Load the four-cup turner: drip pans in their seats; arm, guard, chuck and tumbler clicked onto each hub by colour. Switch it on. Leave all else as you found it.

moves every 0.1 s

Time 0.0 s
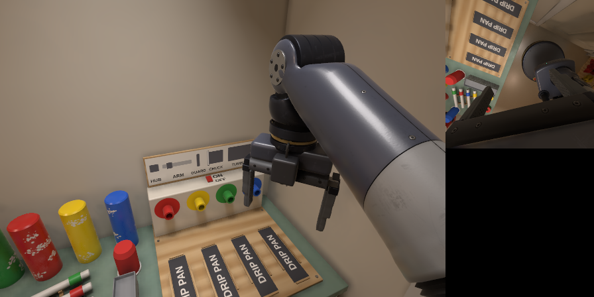C525 R524569319500600499588499453110e545538243 E528526

R501500499
B500501503
B500504511
R500499500 B499509522
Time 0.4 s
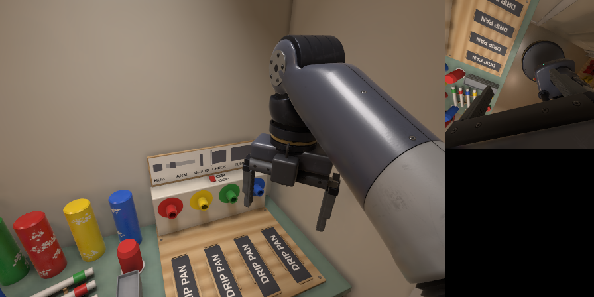C525 R524569319500600499588499453110e545538243 E528526

B499514532
B499517542
B498520552
B497524560
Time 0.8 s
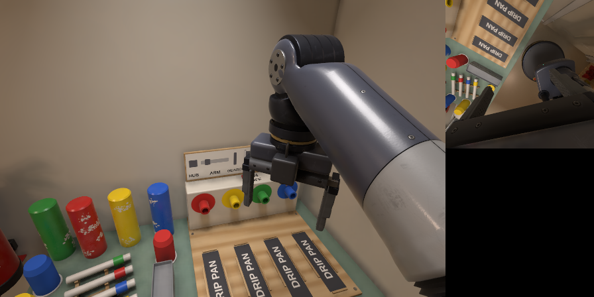C526 R524569319500600499588499453110e546538242 E528526

B497527566
B497529571
B496530575
B496531579
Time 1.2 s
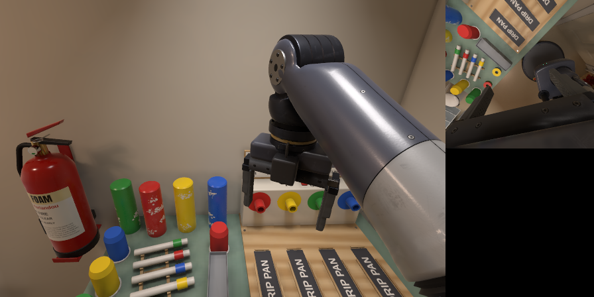C526 R524569319500600499588499453110e547538242 E528526

B496531579
B496532580
B496531577
B497529573
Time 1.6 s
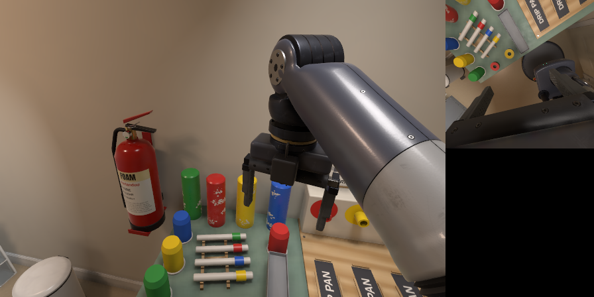C526 R524569319500600499588499453110e547538242 E528526

B497527569
B497524562
B497522554
B498518545
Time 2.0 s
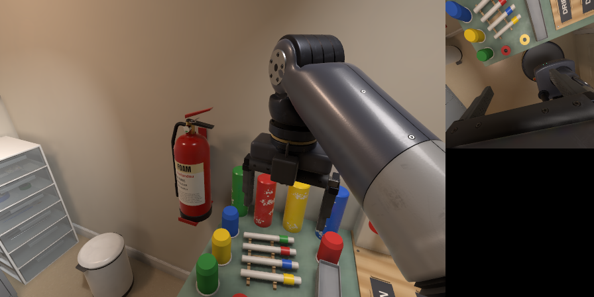C526 R524568319500600499588499453110e545538243 E528526

B499514536
B500510526
B500506515
hold
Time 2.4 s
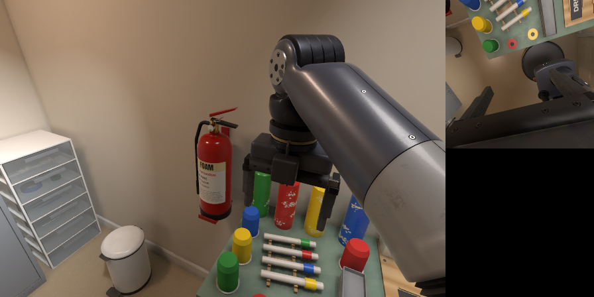C526 R524568319500600499588499453110e545538243 E528526

hold
hold
hold
E499500
E486506
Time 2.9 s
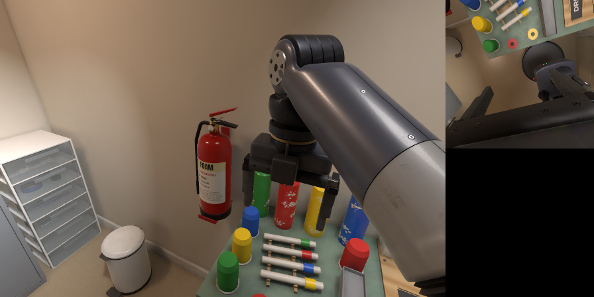C525 R524569319500600499588499453110e545538243 E528526

E459519
E425535
E396548
E383554
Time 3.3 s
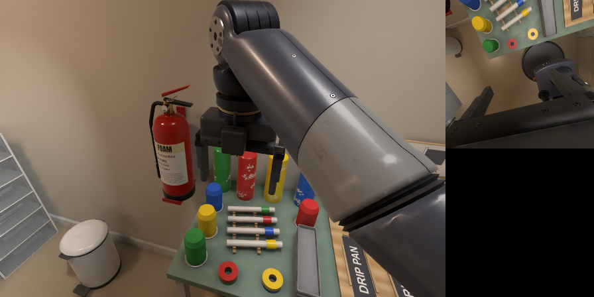C532 R499566323501600499597499477110e539535254 E513532

E389552
E414540
E448524
hold
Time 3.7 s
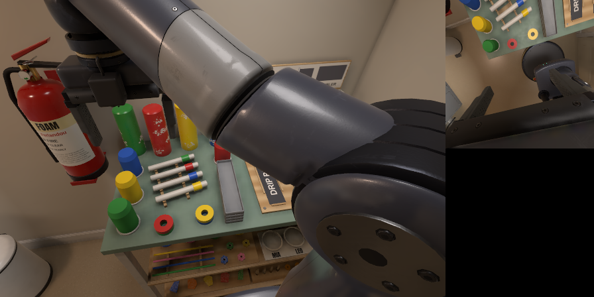C543 R461561316501600499598499518110e525531269 E490543

hold
hold
hold
hold
hold
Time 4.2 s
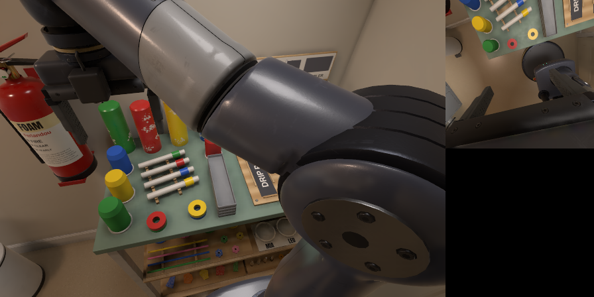C544 R458561315501600499598499521110e523531270 E488544

R503504502500500500466
R506510504
R510519507
R513527510
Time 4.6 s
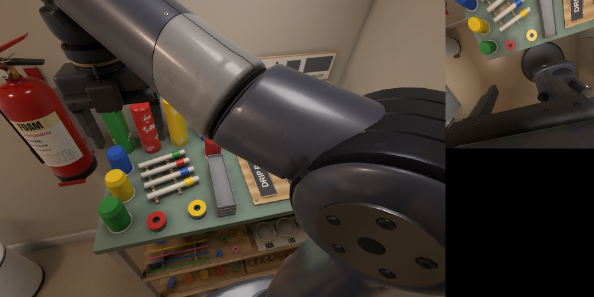C544 R461567317501600499598499521084e525530269 E488544

R517536514
R521543518
R524547521
R525546522
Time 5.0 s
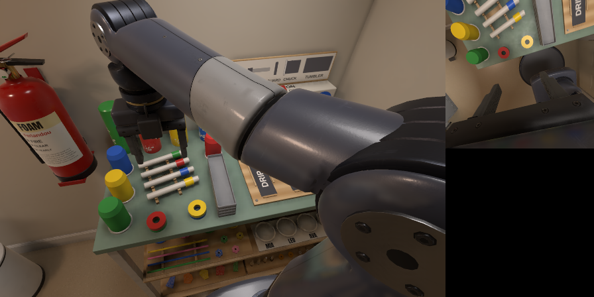C544 R470586325501600499598500521076e529530266 E488544

R526546523
R527543524
R530541527501500500500
R531539529
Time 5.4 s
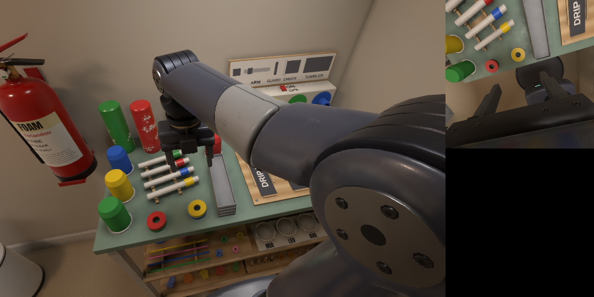C544 R482605336500600499598500521076e529530267 E488544

R532535530
R533531531501501500500
R530526528
R525522523
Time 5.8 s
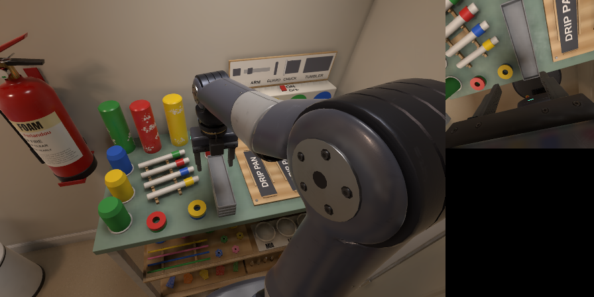C544 R494617347500600499598500520076e526531274 E488544

R518519516
R511517511
R505511507
R502505503
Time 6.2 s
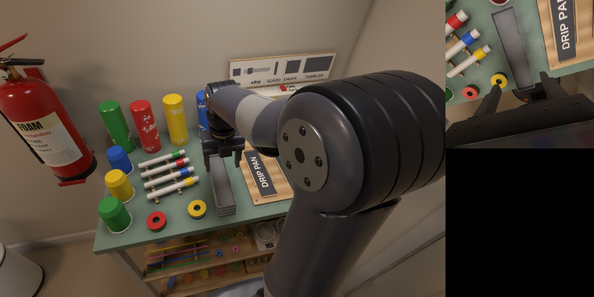C544 R499625353500600500598500520076e525532280 E488544

hold
hold
R500500500
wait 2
R500503502
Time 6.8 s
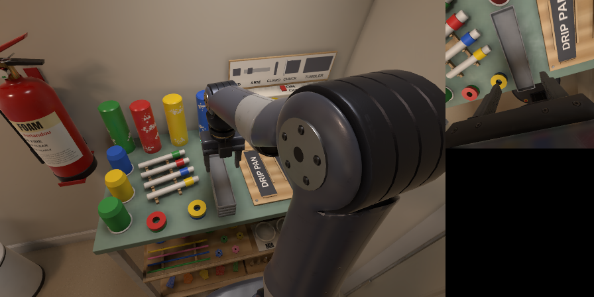C544 R499625353500600500598500520076e525532280 E488544

R500507504
R499513508
R498518510
R498525512
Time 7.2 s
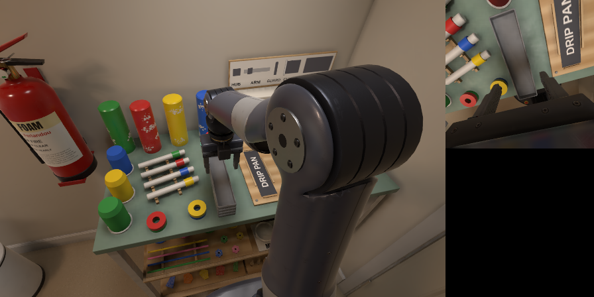C544 R498630356500600500598500520076e523533285 E488544

R498530513
R498530510
R499527507
R500522504
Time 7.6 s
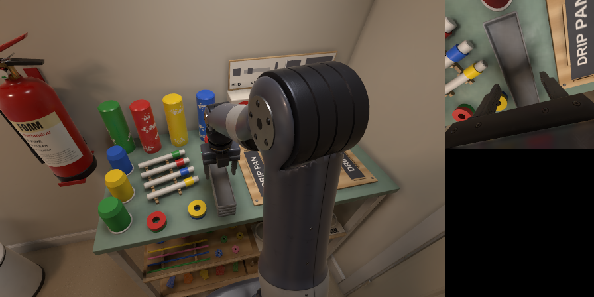C544 R497644361500600500598500520076e520536295 E488544

R500517502
R500510500
R500504499
R501501499
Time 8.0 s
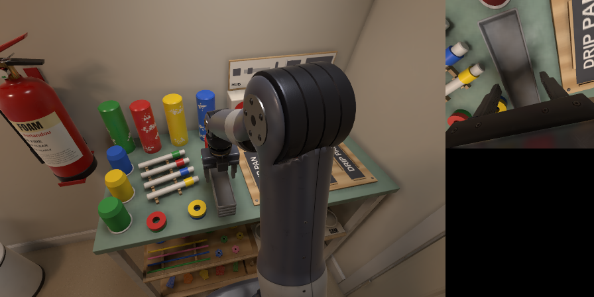C544 R497648361500600500598500520076e519537298 E488544

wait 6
R501499499
hold
hold
hold
R500499500500500500477
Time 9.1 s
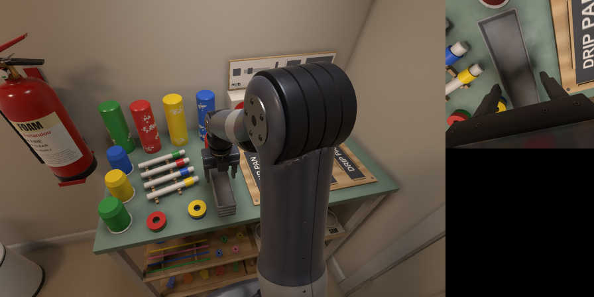C544 R497648361500600500598500520076e519537298 E488544

hold
hold
hold
hold
hold
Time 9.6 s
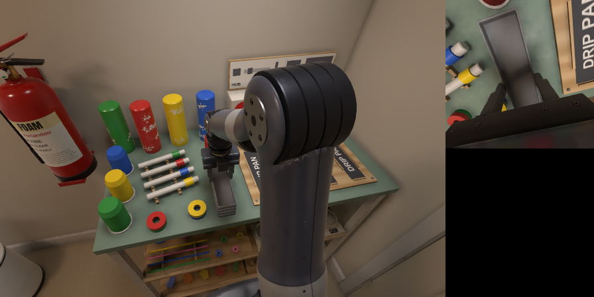C544 R497648361500600500598500520057e519537298 E488544

R502497500
R504492500
R512488501
R524488504
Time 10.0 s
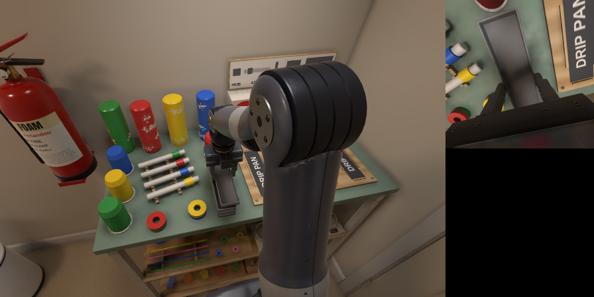C544 R499645361500600500598500520057e521536297 E488544

R538490508
R551494511
R557498514
R558501516
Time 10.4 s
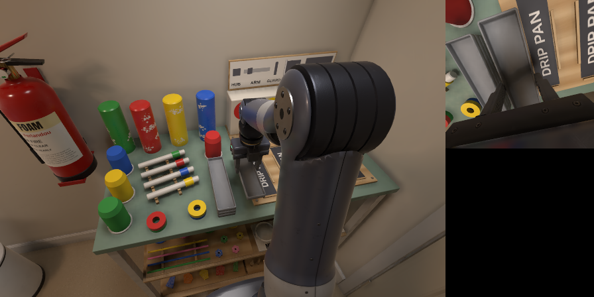C544 R522643367499600500598501520057e527536297 E488544

R559503517
R558504517500499499500
R558503518
R558503519
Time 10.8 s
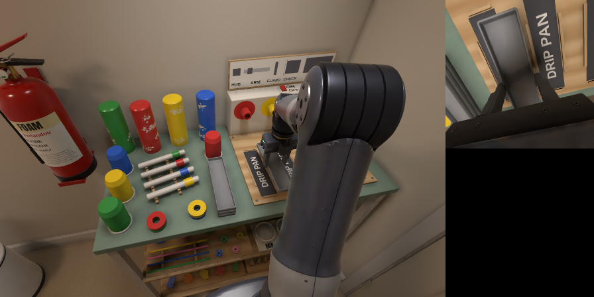C544 R544644374499600500598501521057e536539304 E488544

R559503519
R558503519
R558503520
R557503520
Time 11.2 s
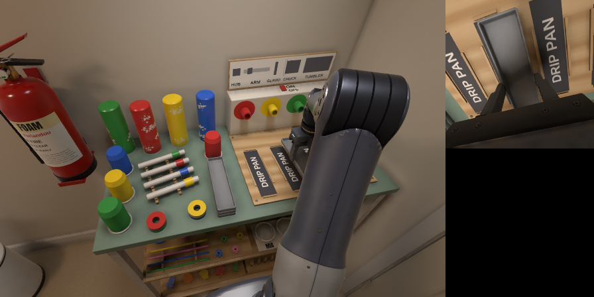C544 R572646384499600499598501521057e546545313 E488544

R557502519
R556502518
R556503518
R556503518500499499500
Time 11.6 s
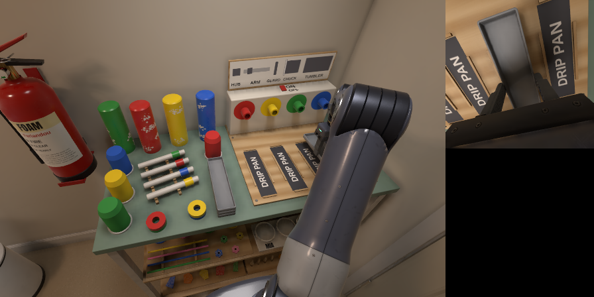C544 R596647392499600499598501521057e559556321 E488544

R552504515
R544505512
R534506508
R524508505
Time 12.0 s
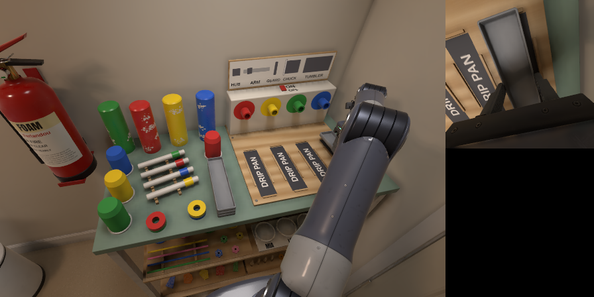C544 R613650396499600499598501522057e570569327 E488544

R515507503
R507505502
R502502501
R500501499
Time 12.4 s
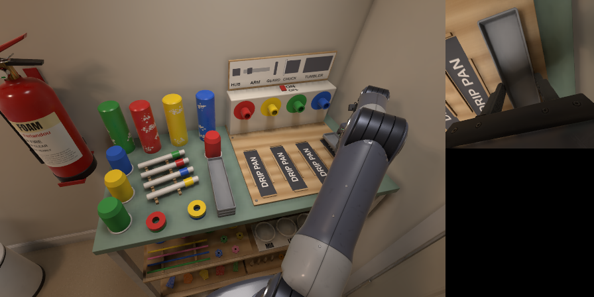C544 R617653398500600499598500522057e573573329 E488544

hold
R499499499
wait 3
R498499499
hold
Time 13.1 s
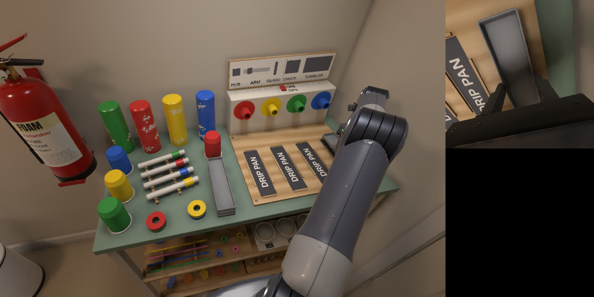C544 R617653398500600499598500522057e572573329 E488544

hold
hold
R499500499
R499502499
R499504499501500500500
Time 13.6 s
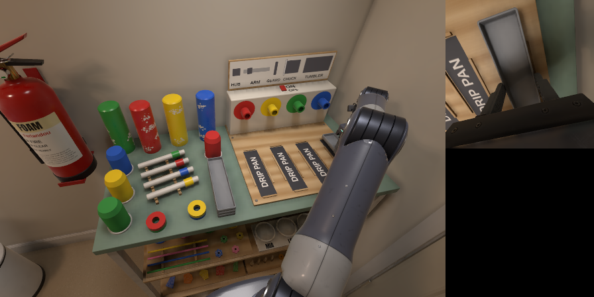C544 R617654398500600500598500522057e572573329 E488544

R499506499
R499507499
R499508499500501500500
R499506499
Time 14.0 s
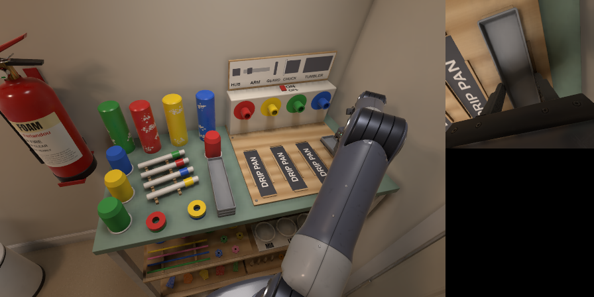C544 R616657397500600500598500521057e573573329 E488544

R500504499
R500502500
hold
hold
hold
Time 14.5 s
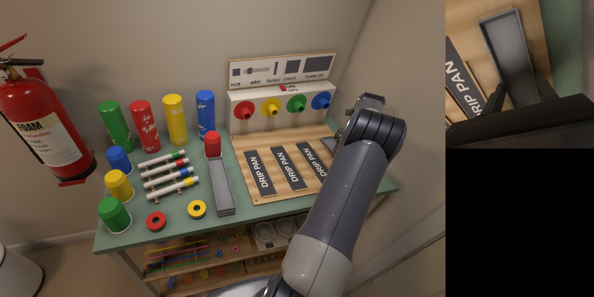C544 R616658398500600500598500521057e573574330 E488544

R499500499500500500519
hold
hold
hold
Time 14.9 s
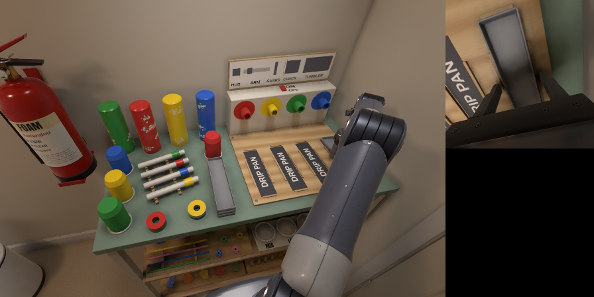C544 R616658398499600500598501521076e573574330 E488544

R499496499
R497491498
R490485496
R480481493
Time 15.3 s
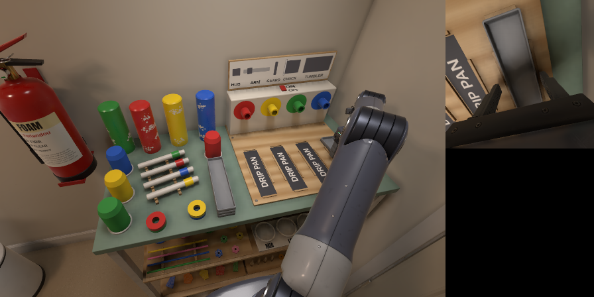C544 R615655397500600500598500521076e571571328 E488544

R467480489
R454481484
R446482481
R443484480
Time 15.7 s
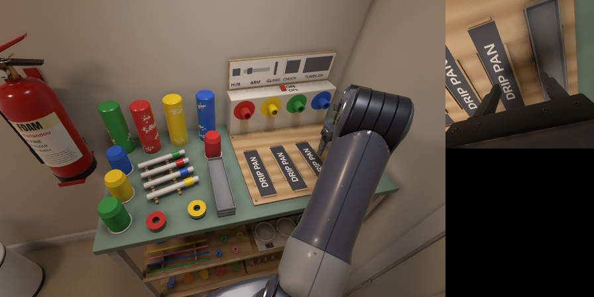C544 R599648392500600500598500521076e560556321 E488544

R443487480
R443488479
R443488478
R443488479
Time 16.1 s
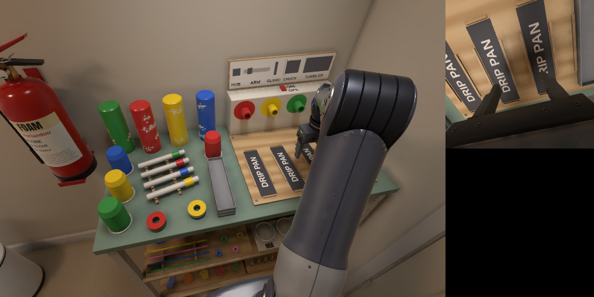C544 R572642382500600500598500521076e547544311 E488544

R443489478
R443489478
R443488477
R443488477
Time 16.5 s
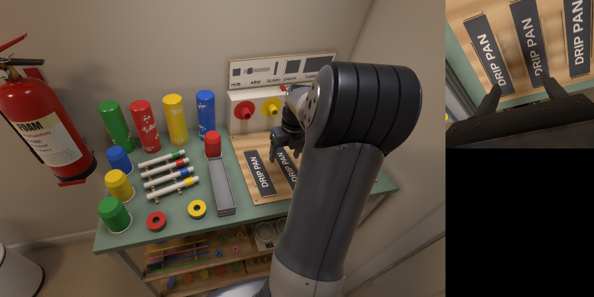C544 R548637373501600500598499521076e536537299 E488544

R443488477
R444488477500501501500
R445488477
R445489477
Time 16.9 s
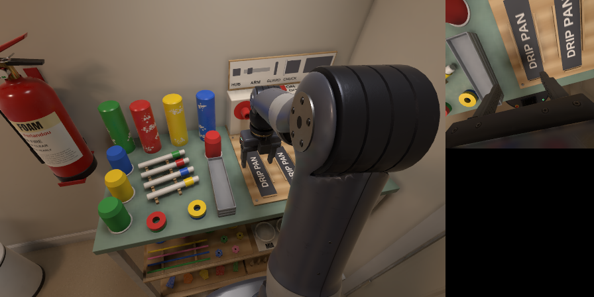C544 R523632363501600500598499520076e529533288 E488544

R449490479
R455492481
R465495486
R472498489
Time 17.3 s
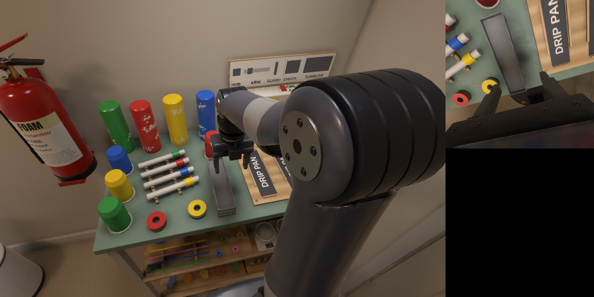C544 R504629354501600500598499520076e525532282 E488544

R482500494
R491501498
R497502500
hold
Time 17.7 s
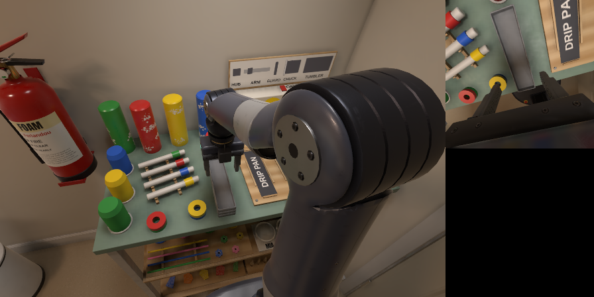C544 R499629353500600500598499520076e524532282 E488544

hold
hold
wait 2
R502499500
hold
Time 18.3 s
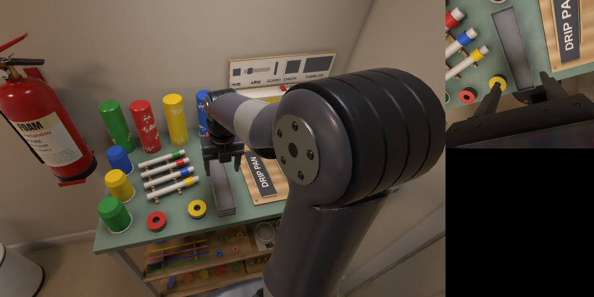C544 R499629353500600500598500520076e524532282 E488544

R501500500
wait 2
R500503502
R500507505
R499512508
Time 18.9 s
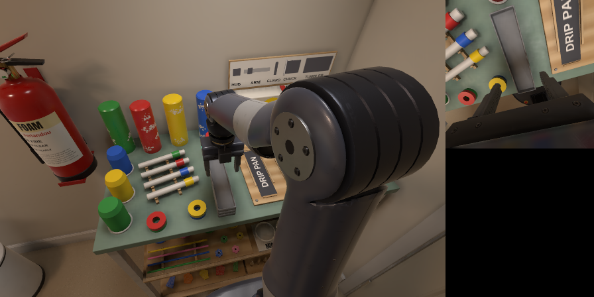C544 R499630354500600500598500520076e524532284 E488544

R499518510
R498525513499500501500
R498529513
R498530511
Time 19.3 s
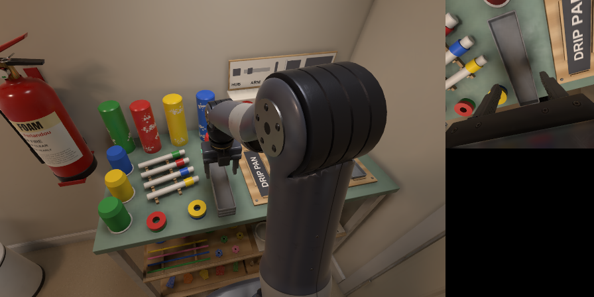C544 R498641359500600499598501520076e521535293 E488544

R499527507
R500522504
R500516501
R500509500
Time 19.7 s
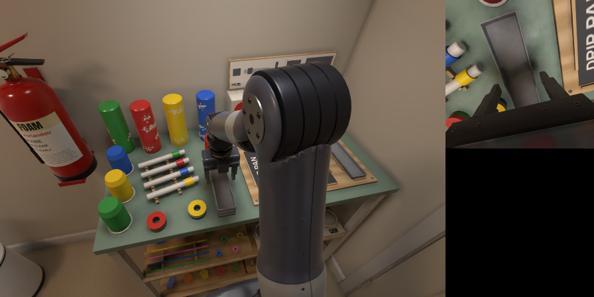C544 R497650361499600499598501520076e519538300 E488544

R500504500
R501501500
R501500499
hold
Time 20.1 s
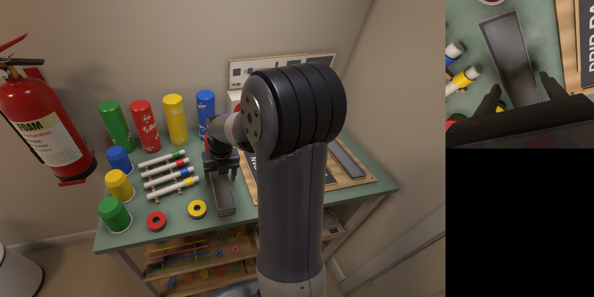C544 R497652361499600499598501520076e518538301 E488544

hold
R500499500500500500477
hold
hold
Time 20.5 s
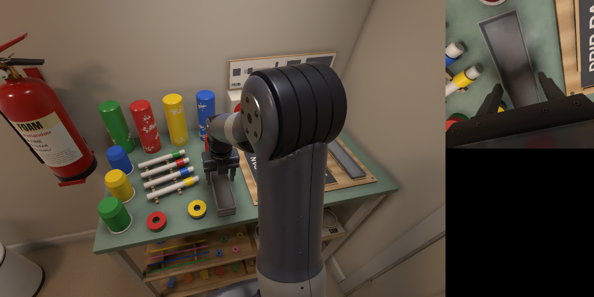C544 R497652361500600499598501520065e518538301 E488544

R501500499
hold
hold
R501499500
R503495500
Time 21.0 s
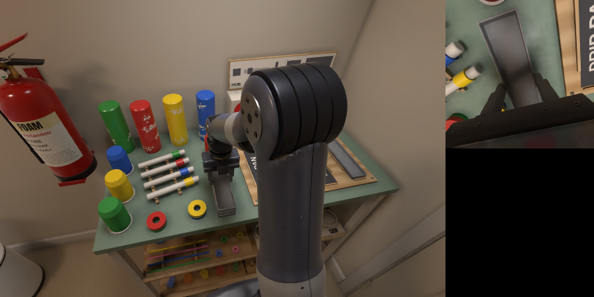C544 R497652361500600499598501520057e518538301 E488544

R506490501
R516487503
R529488506
R543493510
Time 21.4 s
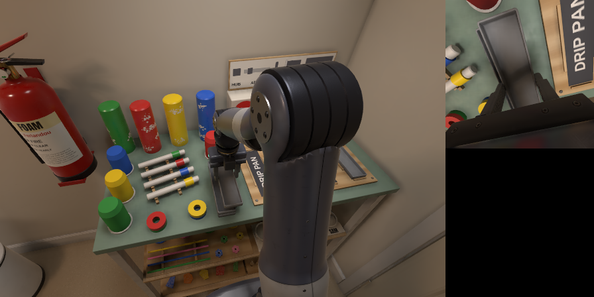C544 R504648363499600499598501520057e522537299 E488544

R552497513
R556500516501499499500
R557502517
R557503518
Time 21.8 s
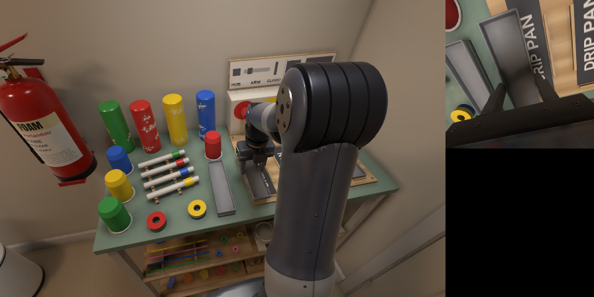C544 R527648369499600500598501521057e530538302 E488544

R556502519500500499500
R556502520
R555501520
R555500520
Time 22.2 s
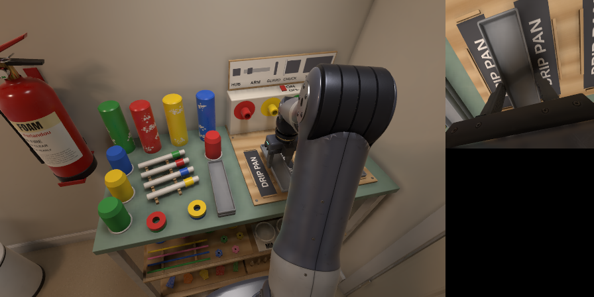C544 R551649378499600499598501521057e539542309 E488544

R555499520
R555500520
R553500519501499499500
R547501516
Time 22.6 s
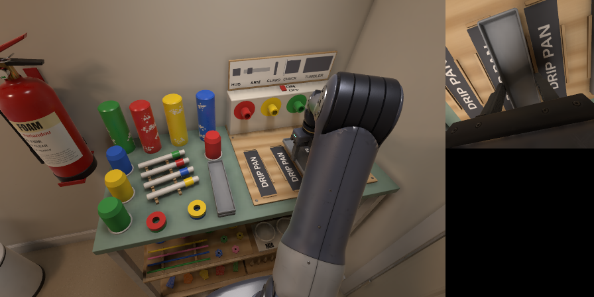C544 R574649387499600500598501521057e550549317 E488544

R539502513
R529505510
R520507506
R511506503
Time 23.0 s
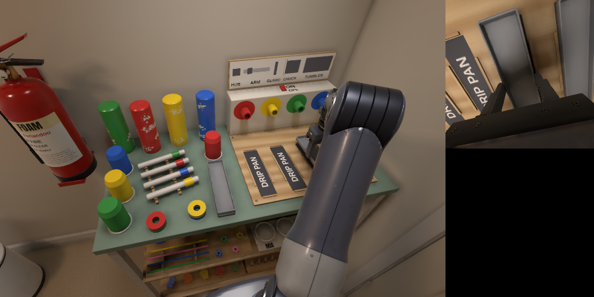C544 R588651391500600500598500522057e557555322 E488544

R504504501
hold
hold
hold
hold
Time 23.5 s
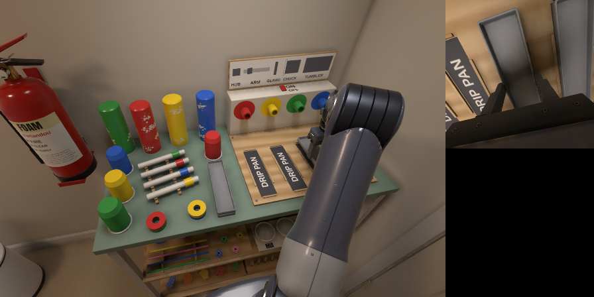C544 R589652392500600500598500522057e557556322 E488544

hold
R499499498
R498499498
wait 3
R500500500
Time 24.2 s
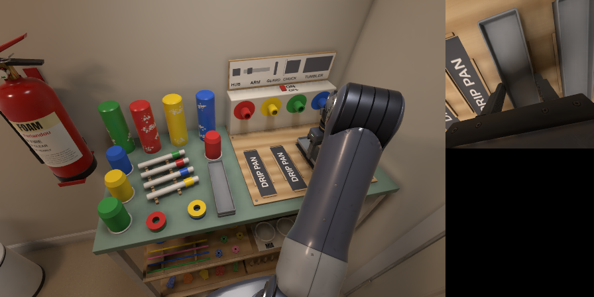C544 R588652391500600500598500522057e557556322 E488544

R500502500
R500505499
R500507499499500500500
R501508499
